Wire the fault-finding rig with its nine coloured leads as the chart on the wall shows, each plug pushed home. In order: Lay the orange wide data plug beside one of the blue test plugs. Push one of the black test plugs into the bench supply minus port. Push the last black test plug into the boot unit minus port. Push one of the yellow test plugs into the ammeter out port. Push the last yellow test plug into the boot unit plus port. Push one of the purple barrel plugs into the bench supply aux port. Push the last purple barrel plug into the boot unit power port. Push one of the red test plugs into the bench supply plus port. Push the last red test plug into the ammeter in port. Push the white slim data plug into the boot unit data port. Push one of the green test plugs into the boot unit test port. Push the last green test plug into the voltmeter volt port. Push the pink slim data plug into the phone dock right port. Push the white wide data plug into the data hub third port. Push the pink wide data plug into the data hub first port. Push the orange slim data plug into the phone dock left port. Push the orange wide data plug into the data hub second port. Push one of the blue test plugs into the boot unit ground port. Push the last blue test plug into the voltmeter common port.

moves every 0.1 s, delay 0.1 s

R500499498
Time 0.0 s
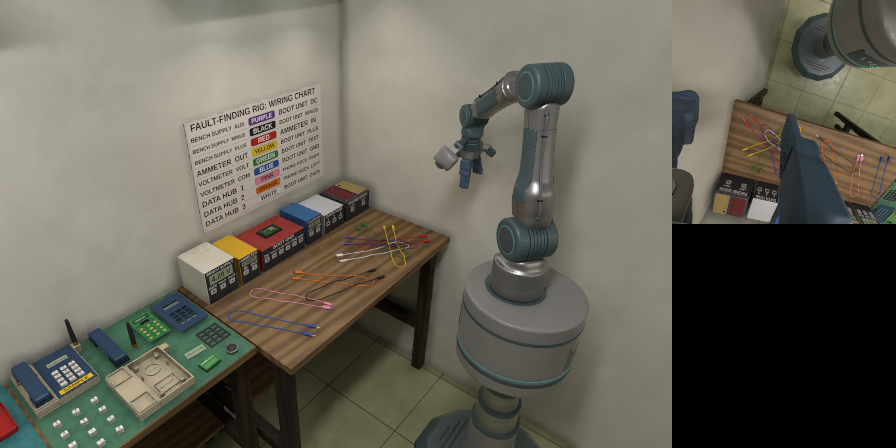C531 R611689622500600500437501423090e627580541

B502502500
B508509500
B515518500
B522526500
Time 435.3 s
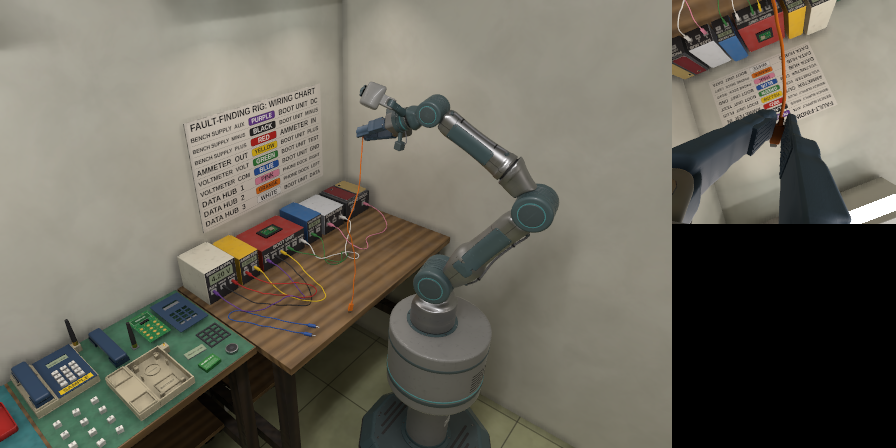C531 R518631599426543552433441454011e629656522

R507511517499505496500
hold
R501500501
hold
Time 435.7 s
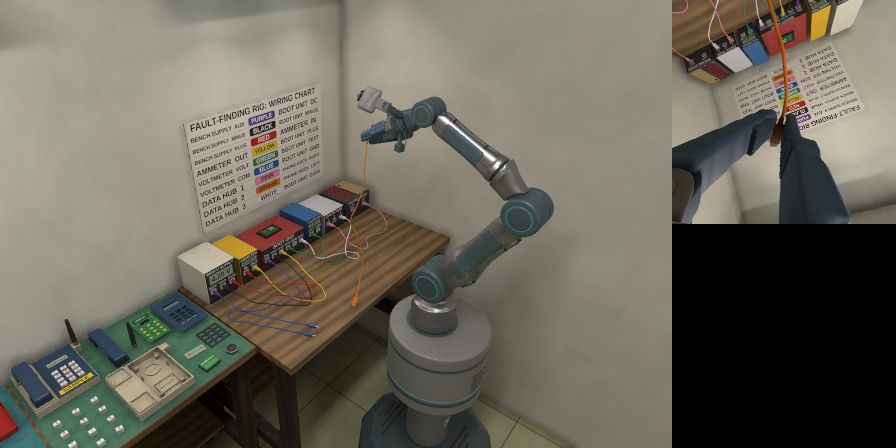C531 R521636606434548558426445461011e623655517

hold
hold
hold
R499499501
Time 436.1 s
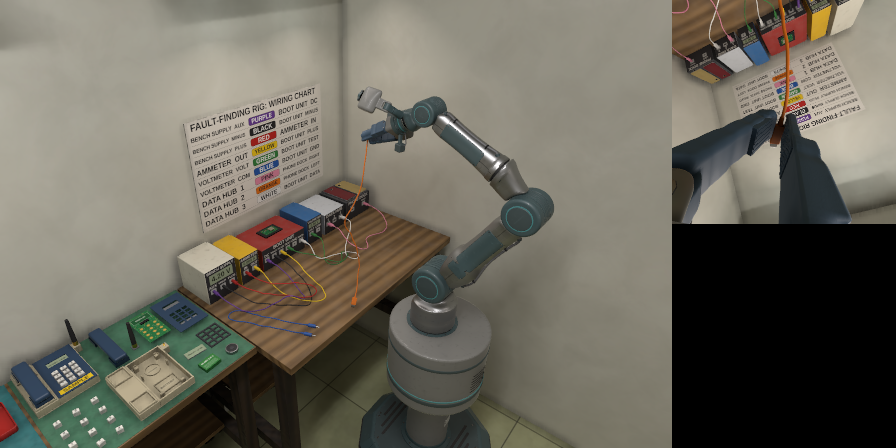C531 R521636606434548557426445461011e623655517

R498499501
hold
hold
hold
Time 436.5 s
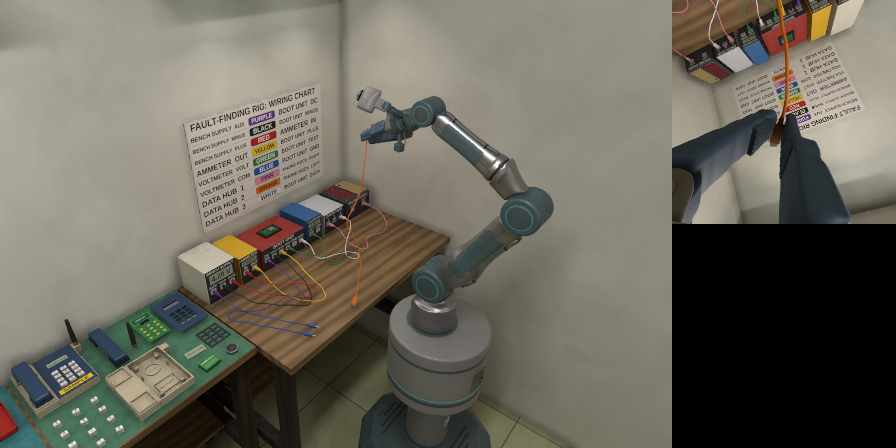C531 R521636607434548557426445461011e623655517

hold
hold
hold
hold
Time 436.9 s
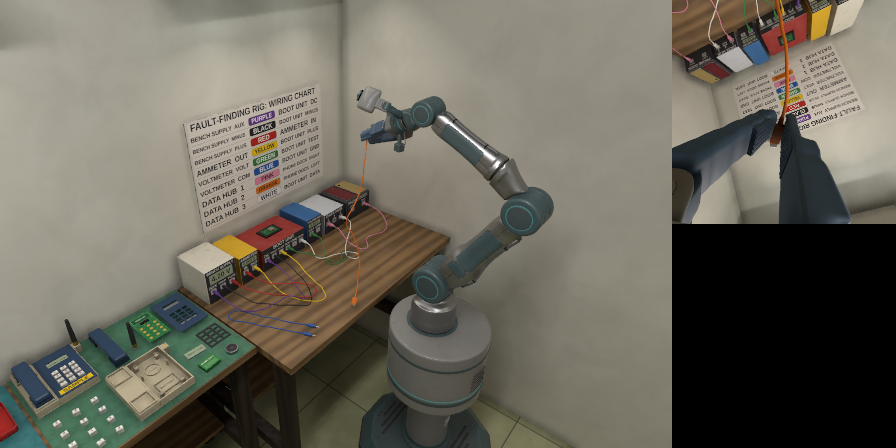C531 R521636606434548557426445461011e623655517

hold
hold
hold
hold
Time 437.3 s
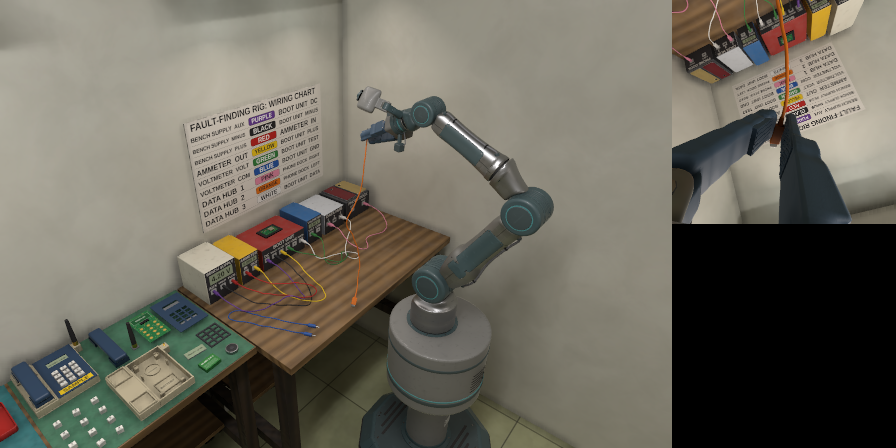C531 R521636606434548557426445461011e623655517

hold
R503508510500502497500
R506519521500503493500
R507530533498504490500
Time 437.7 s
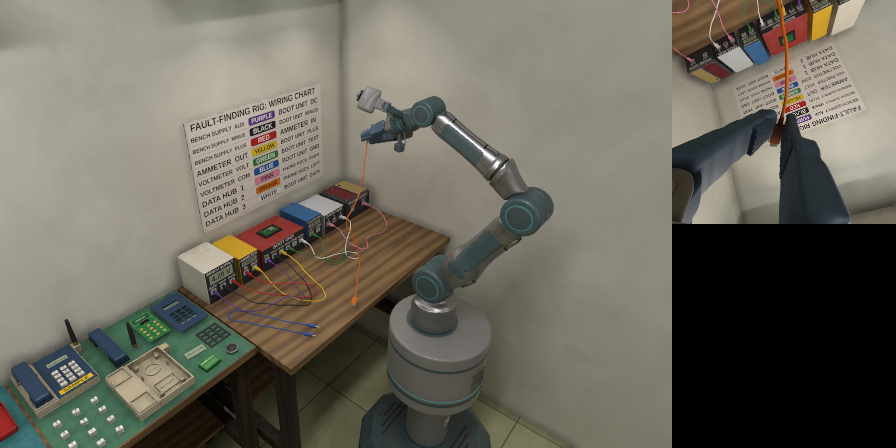C531 R521637608435549558425446462011e621655516

R510537541497506488500
R511542546496506487500
R512543546496504487500
R511543544495503487500
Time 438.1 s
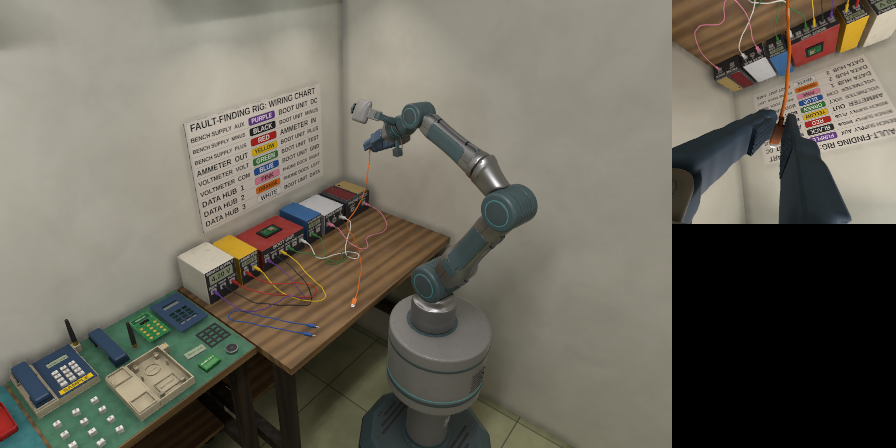C531 R525652624448561560415458469011e607650515

R510543543494503488500
R509544543493501489500
R508544542493500489500
R507544541492499489500
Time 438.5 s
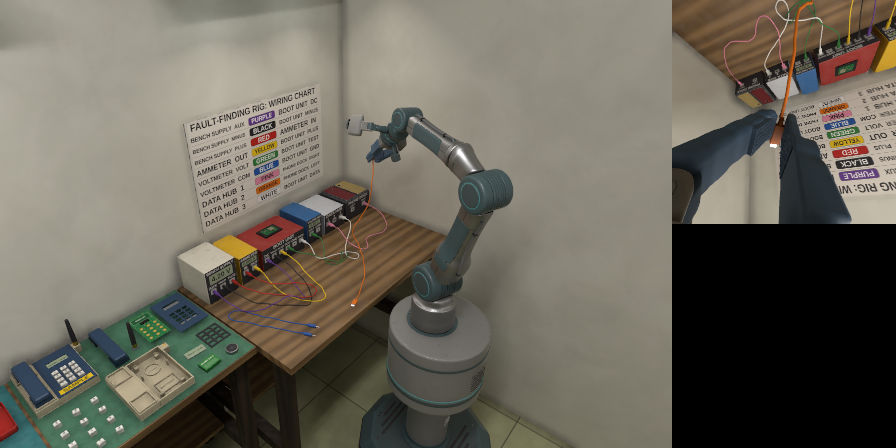C531 R529674645462576553407472475011e591641529

R506544540492498490500
R505545539491496491500
R505545538491495491500
R504546537491494491500
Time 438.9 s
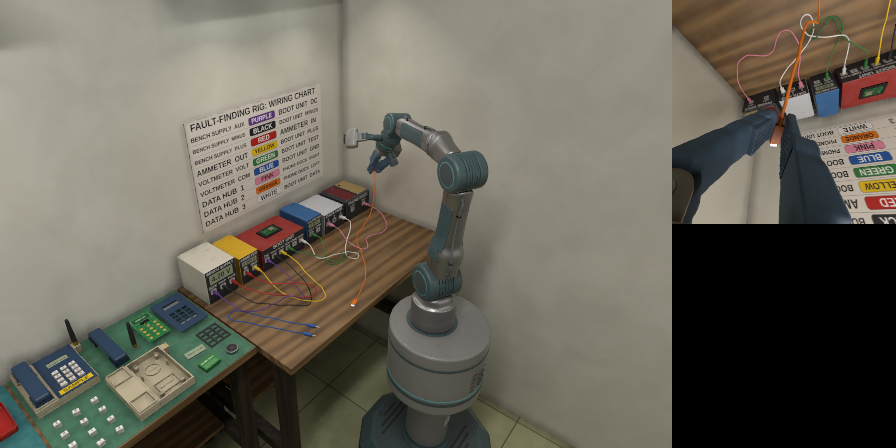C531 R531691660471586543405481474011e583638545

R504546536490493492500
R503546536490491492500
R502546535489489493500
R501546534489488493500
